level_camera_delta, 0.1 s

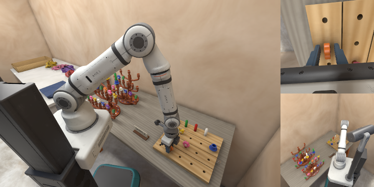R 118 644 434, 1 100 0, 64 -1 77, 32. Base. Camera 667, -4 53 85, 100 8 0

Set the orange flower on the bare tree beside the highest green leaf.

R500500500499500499468 B500500500
